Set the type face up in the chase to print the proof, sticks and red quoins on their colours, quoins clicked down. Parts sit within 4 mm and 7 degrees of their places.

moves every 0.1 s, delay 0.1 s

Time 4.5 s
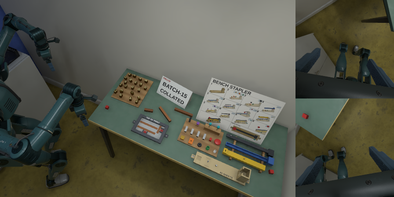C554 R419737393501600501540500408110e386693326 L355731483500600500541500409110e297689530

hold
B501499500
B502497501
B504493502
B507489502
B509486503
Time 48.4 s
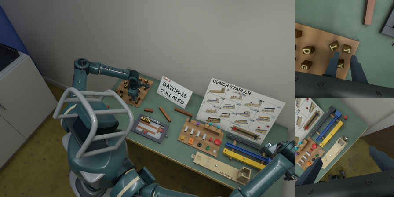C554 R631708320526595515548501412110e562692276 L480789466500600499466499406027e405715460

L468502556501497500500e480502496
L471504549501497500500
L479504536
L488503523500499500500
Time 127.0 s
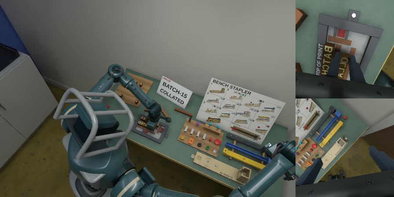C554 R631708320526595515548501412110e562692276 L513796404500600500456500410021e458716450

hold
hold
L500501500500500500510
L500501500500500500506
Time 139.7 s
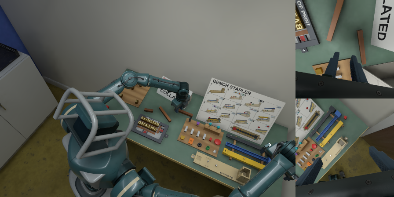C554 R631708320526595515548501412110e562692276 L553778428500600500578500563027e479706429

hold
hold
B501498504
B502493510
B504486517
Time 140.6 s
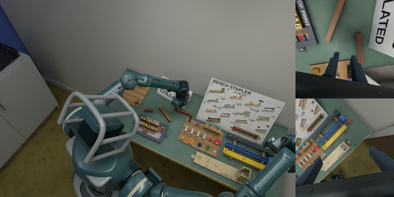C554 R639708330525595517555501417110e576692282 L553778431500600500573500569027e479706426

B511465544
B512464547
B512464548
B512463548
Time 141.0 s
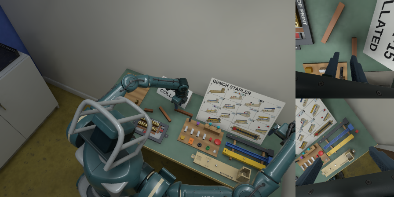C554 R650708345522595520564501423110e590692289 L553778435500600500565500576027e480706423

B512463547
B511465545
B510468542
B509471537
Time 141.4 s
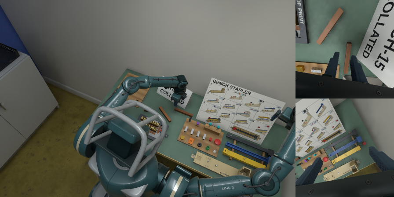C554 R661708367519595523575501434110e613692304 L551778442500600500552500585027e481706418

B508475532
B506479527
B505484521
B503490513
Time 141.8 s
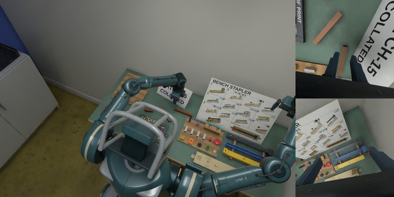C554 R666708381517595524581501441110e623692313 L550778445500600500544500590027e482706415

hold
hold
hold
hold
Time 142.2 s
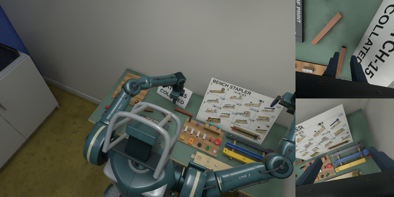C554 R667708383517595525582501442110e624692314 L549778446500600500543500590027e482706415

hold
hold
hold
L504507498
L507515497500501500500
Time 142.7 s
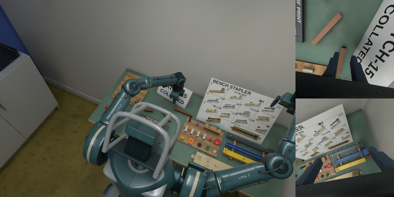C554 R666708383517595525582501442110e624692313 L550779446500600500543500590027e483706415

L506528497
L502534500
L500531500
L500521501
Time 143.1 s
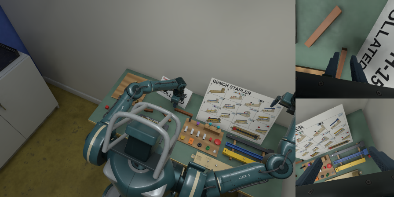C554 R667708383517595525582501442110e624692313 L551791445500600499544500590027e485714415

L500510500
hold
hold
hold
L499503500
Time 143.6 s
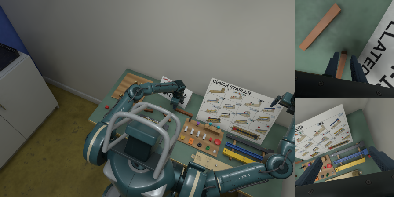C554 R667708383517595525582501442110e624692313 L551794445500600500544500590027e486716415

L499506499
L499510499
L499511500
L500510501
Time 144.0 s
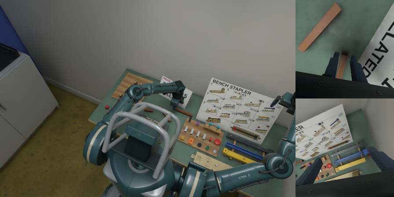C554 R667708383517595525582501442110e624692313 L551797445500600500544500590027e486718415

L500508501
L500505500
L500503499500500500473
hold
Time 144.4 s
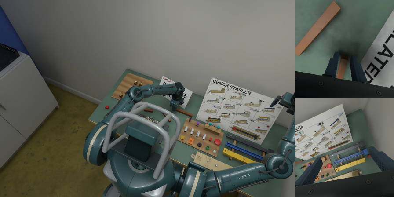C554 R667708383517595525582501442110e624692313 L551800445500600500544500590027e486720414

hold
hold
L500499500
Re500500500 L500493500e501492499
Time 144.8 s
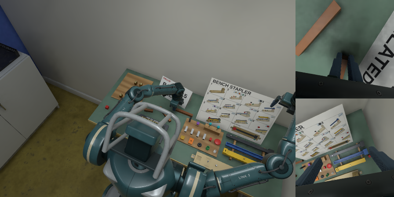C554 R667708383517595525582501442110e624692313 L551800445500600500544500590015e486720414

L500485500
L501472500
L500461500
L500453500
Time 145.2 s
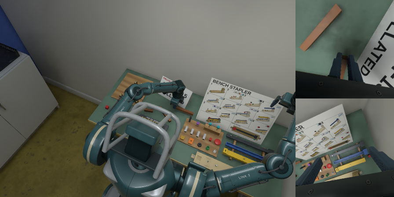C554 R667708383517595525582501442110e624692313 L551789445500600500544500590015e485712415

L499453500
L500461499e497477497
L499471499500501500500
L498484496500508500500
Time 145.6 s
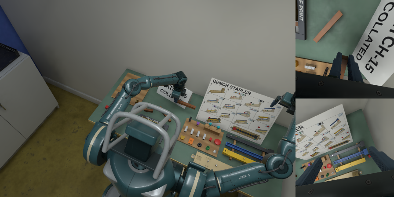C554 R667708383517595525582501442110e624692313 L551774445500600500544500590015e483705415

L495494493500517500500
L490499487500531500500
L487500481500544500500e479491507
L484500477500552500500e477490507
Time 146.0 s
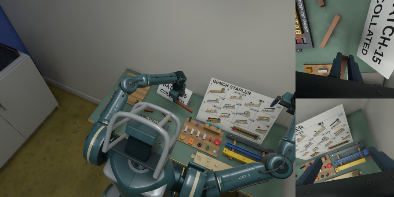C554 R667708383517595525582501442110e624692314 L547771439500600500577500564015e476700417

L483500476500555500500
L483501475500556500500
L482501475500558501500e478498506
L482500474500558501500e481499505
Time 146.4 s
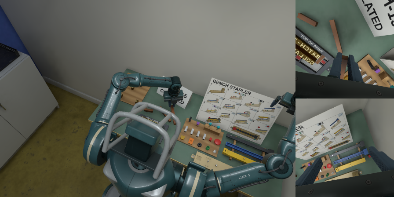C554 R667708383517595525582501442110e624692313 L540771429501600500599500488015e467698419

L483499475500557500500e481499504
L482500475500557500500e482500504
L483500475500557500500e484500503
L483501475500558501500
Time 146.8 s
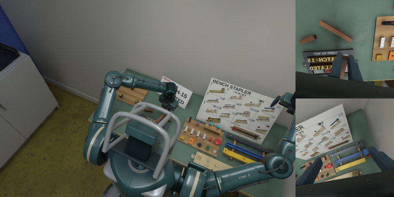C554 R666708383517595525582501442110e624692313 L533771419501600500559499419015e459698421

L482501475500557501500
L483500476500556500500e487502502
L484500477500552500500
L488501482500541500500
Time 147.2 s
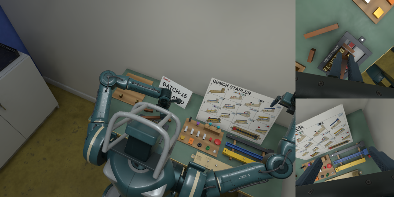C554 R667708383517595525582501442110e624692314 L526771410501600500492500400015e454699422

L491505487500530501500
L495515494500517501500
L498525497
L500534499e506515503
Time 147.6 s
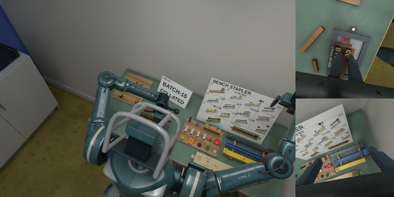C554 R667708383517595525582501442110e624692313 L523777405500600500456500410015e452703423

L500535500e507514502
L500526501
L500514500
L501505500
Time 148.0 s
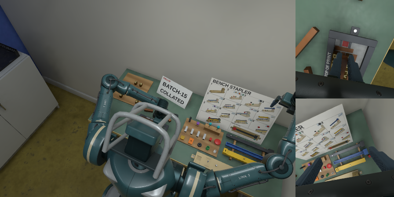C554 R667708383517595525582501442110e624692313 L523787405500600500456500410015e454707424

hold
hold
hold
L499501501
L498503502
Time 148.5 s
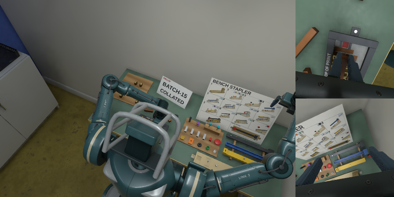C554 R667708383517595525582501442110e624692314 L523788405500600500456500410015e454708424

L498507502
L499510501
L500513500
L500515499
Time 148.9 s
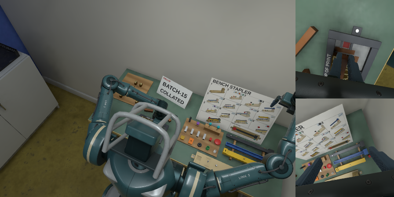C554 R667708383517595525582501442110e624692314 L523791406500600500456500410015e454709424

L500514500
L500512500
L500508500
L500505500
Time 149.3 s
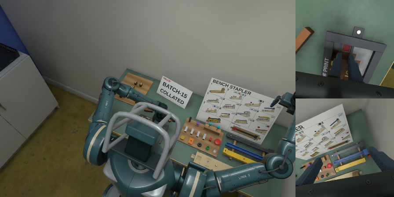C554 R667708383517595525582501442110e624692314 L523797405500600500456500410015e455713424

L500502500500499500500
hold
hold
L500500500500500500510
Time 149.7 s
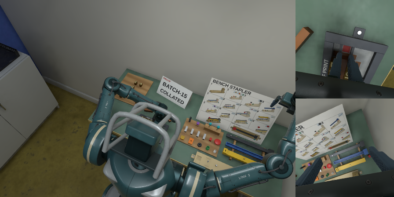C554 R667708383517595525582501442110e624692314 L523798405500600500457500410015e455714424

L500500500500500500506
hold
hold
L500499500
L500493501500501500500
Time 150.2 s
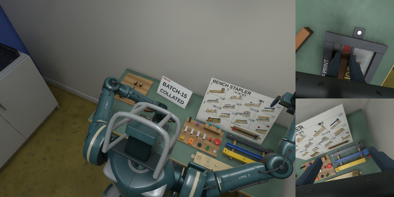C554 R667708383517595525582501442110e624692314 L523798405500600500457500410021e455714424

L503486503500503500500
L511480509500510500500
L521480516500519500507
L532491524500528500500e524498496
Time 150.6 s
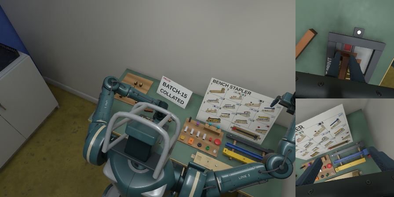C554 R666708383517595525582501442110e624692314 L526791408500600500448500415021e457711424

L538504529500534500500
L534511526500530500500
L523511518501521500500
L512508510501512499500
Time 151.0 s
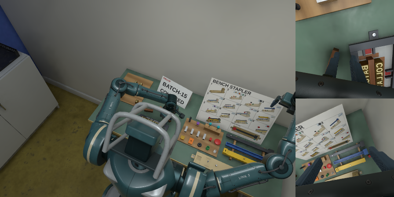C554 R667708383517595525582501442110e624692314 L540793418499600499418499443028e468715422

L505504504
hold
hold
hold
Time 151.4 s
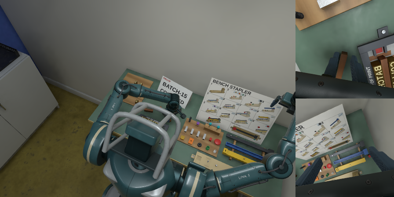C554 R667708383517595525582501442110e624692314 L542794420500600500414500449028e469716422

L499502501
L499505502
L499508502
L500509501
L500508500
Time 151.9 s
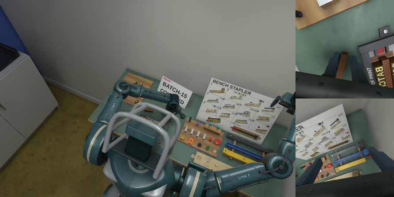C554 R667708383517595525582501442110e624692314 L541797421500600500414500449028e469718422

L500507500
L500504500
L500502500500500500472
hold
